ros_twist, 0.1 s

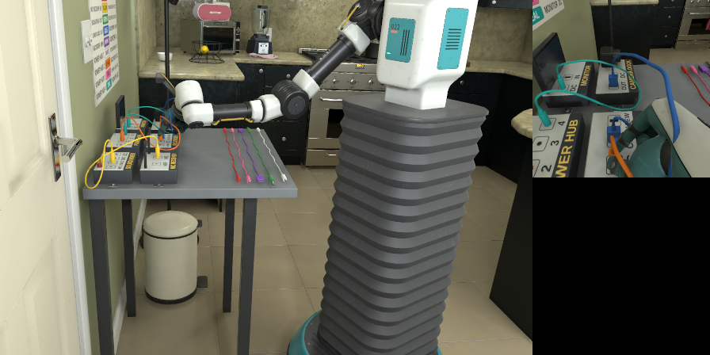R 524 -532 926, 41 -43 -80, -72 -70 0, 0, tips 16 36 124, 16 56 126, 7 45 63, -10 43 56, -21 42 51. Base. Camera 1122 889 1338, -55 -76 -34, -82 56 6

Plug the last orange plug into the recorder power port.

twist: {linear: {x: 0.000, y: 0.000, z: 0.000}, angular: {x: 0.00, y: 0.00, z: 0.00}}
gripper: {position: 0.000}
thumb: {thumb_x: -0.010, thumb_y: -0.101, thumb_z: 0.030}
index: {index_x: -0.020, index_y: 0.109, index_z: 0.035}
middle: {middle_x: 0.000, middle_y: -0.001, middle_z: 0.026}
ring: {ring_x: 0.001, ring_y: -0.021, ring_z: 0.031}
little: {little_x: 0.005, little_y: -0.010, little_z: 0.031}
cmd_vel: {linear: {x: 0.000, y: 0.000}, angular: {z: 0.00}}
